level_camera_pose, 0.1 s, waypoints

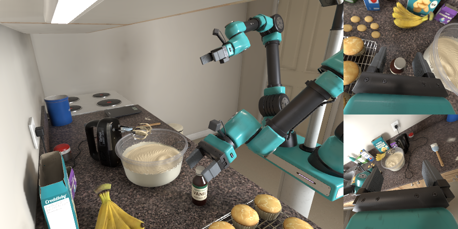R 172 88 977, -85 31 -44, -38 22 90, 94. L 70 346 494, -75 49 -45, -51 0 86, 64. Camera 467, -1 35 94, 100 2 0
R543522494415531456462522590094 L518586373425549455449500586064

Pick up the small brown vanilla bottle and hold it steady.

R543522493 L517587373425548455448500586064
